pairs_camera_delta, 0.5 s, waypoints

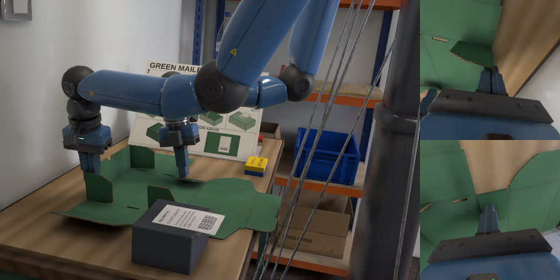R -68 83 1082, 12 98 18, 96 -7 -26, 0. L -276 80 966, -3 89 46, -97 -14 21, 7. Base. Camera 437, 7 -96 -28

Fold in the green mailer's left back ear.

R: position x=+40 y=-19 z=-18 rotation rx=-2.2 ry=-0.1 rz=+1.7 grip=+40 | L: position x=+2 y=+6 z=+3 rotation rx=-0.2 ry=-0.4 rz=-0.2 grip=-7 | base forward=+0 left=+0 turn_left=+0.0
